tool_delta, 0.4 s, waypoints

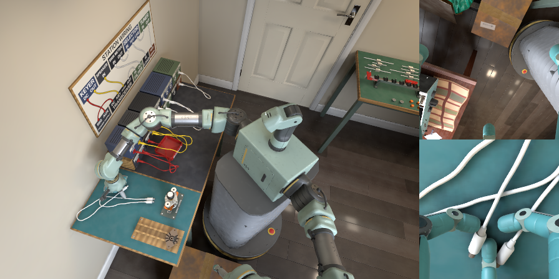R -380 1191 478, 0 100 0, -62 0 78, 24, tips 0 -20 132, 17 9 132, -17 10 132. L 116 880 36, 0 100 0, -59 0 81, 142, tips 0 82 147, 71 -41 147, -71 -41 147. Base. Camera 1190, 4 83 56, 100 -5 0

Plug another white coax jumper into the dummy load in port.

R500500501500500500491t500504500i496498500m503498500 L500500500
